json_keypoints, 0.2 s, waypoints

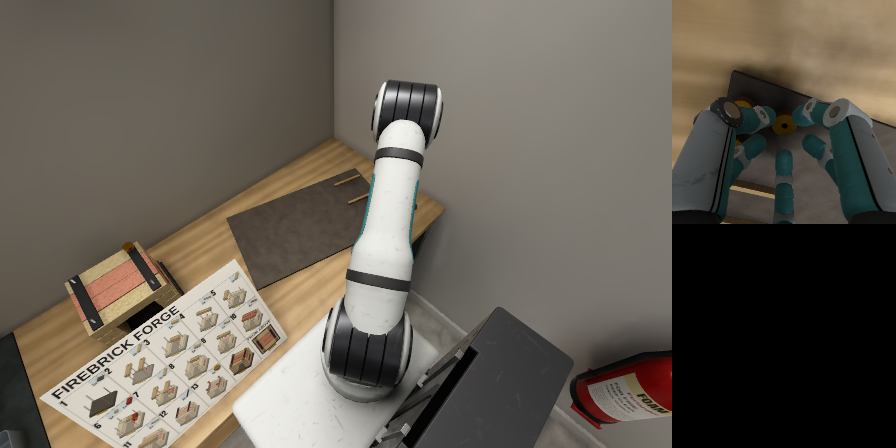R 363 -472 53, 0 0 -100, 76 65 0, 37, tips 0 -26 147, 25 -8 146, 16 21 146, -15 21 146, -25 -8 146. Base. Camera -6 132 900, 43 -43 -80, -70 -71 0
{"arm": {"points": [362.8, -472.2, 173.2, 341.0, -490.9, 53.3, 384.2, -453.8, 53.2], "thumb": [0.0, -26.4, 146.7], "index": [25.2, -8.4, 146.2], "middle": [16.2, 21.5, 146.3], "ring": [-15.3, 21.2, 146.1], "little": [-25.0, -8.4, 146.3]}, "base": [0.0, 0.0, 0.000]}

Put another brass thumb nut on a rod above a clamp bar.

{"arm": {"points": [362.7, -472.5, 153.1, 340.8, -491.2, 33.2, 384.2, -454.0, 33.0], "index": [25.1, -8.3, 146.2], "middle": [16.0, 21.4, 146.4], "ring": [-14.8, 21.7, 146.1], "little": [-25.7, -8.2, 146.3]}, "base": [0.0, 0.1, 0.000]}
